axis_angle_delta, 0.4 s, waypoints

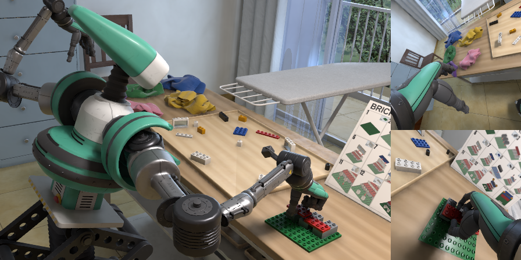R 478 -402 33, -2 10 -100, 100 6 -1, 16, tips 17 25 107, 17 67 108, 7 45 63, -10 43 56, -22 41 51. L 196 471 289, -2 0 -100, -90 -43 2, 96, tips 15 12 123, 21 -106 124, 4 -106 125, -13 -107 122, -28 -104 102. Base. Camera -385 -1132 719, 52 76 -39, 84 -55 5

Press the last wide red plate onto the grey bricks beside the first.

right position: 0.0 0.0 -0.8; rotation: -0.47 -0.86 -0.21 0.1; gripper: 0.1; thumb: 0.0 0.5 -0.2; index: 0.1 -0.7 -0.2; middle: 0.0 0.0 0.0; ring: 0.0 0.0 0.0; little: 0.1 -0.1 0.1
left position: 0.0 0.0 0.0
